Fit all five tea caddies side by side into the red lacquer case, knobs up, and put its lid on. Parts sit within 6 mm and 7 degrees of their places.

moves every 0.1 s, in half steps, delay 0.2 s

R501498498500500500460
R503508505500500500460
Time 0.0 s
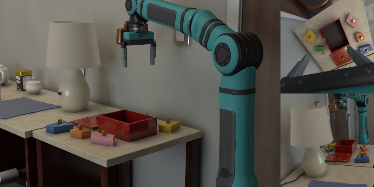C512 R497568702500600500412500453110

R505524516500498500460
R511548533500498500460
R513570546500496500468
R516586557500494500500
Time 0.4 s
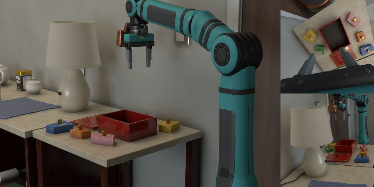C512 R498571704500600500412500453060

R516594562
R518596564502494501500
R518594564502494501500
R516592562502494501500
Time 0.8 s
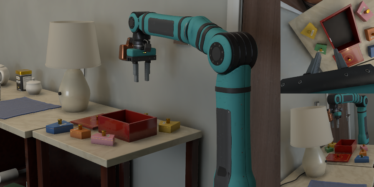C512 R501587715500600499413500450038

R515590561500494500500
R513576552
R511560539
R507534523502498501500
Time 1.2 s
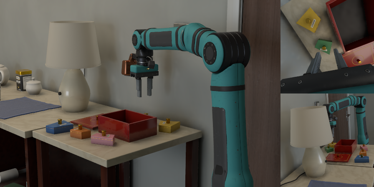C512 R503605727500600499415500447038

hold
hold
hold
R501498498
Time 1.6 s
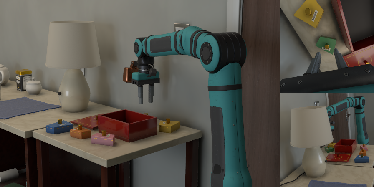C512 R505612732500600500416500446038

hold
R501498496
R501496496
hold
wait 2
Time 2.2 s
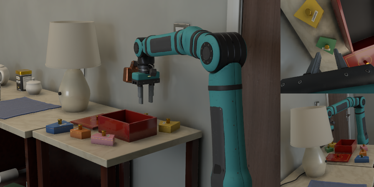C512 R505612732500600500416500446038

R501518498
R503540499
R503560499
R503564499
R501556496
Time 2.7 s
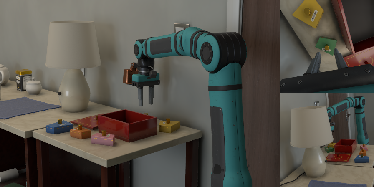C512 R505615731500600500416500446038

R501540496500500500490
R501518498
R501506498
hold
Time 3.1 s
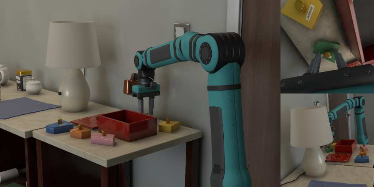C512 R505626731500600500416500446038

R501498498500500500472
hold
hold
hold
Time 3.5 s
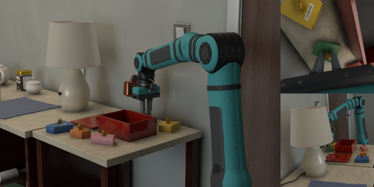C512 R505627731500600500416500446019

R501494498
R501476498
R501452498500498500500
R501432498500488500500
R499424496502472501500
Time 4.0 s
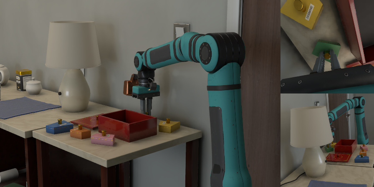C512 R505625731500600499416500446017

R500432487500450500500
R498442479500432500500
R497456470500422500500
R496464459500420500500
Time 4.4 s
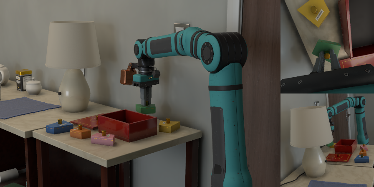C512 R505612730500600500430500428017

R495474450500420500500
R493482448500418500500
R493490448500418500500
R494494446500420500500
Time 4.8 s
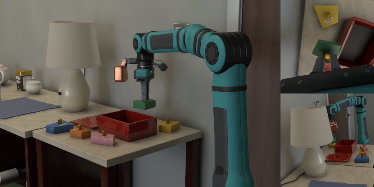C512 R504606723500600500476500403017

R494498444498420499500
R494498444498420499500
R494500446498418499500
R494500446500418500500
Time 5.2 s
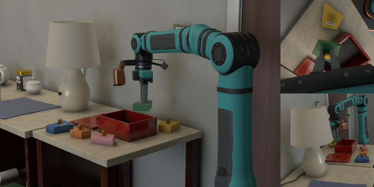C512 R502606713500600500529500404017

R494500446500418500500
R494500446500422500500
R493500448500430500500
R495500455500442500500
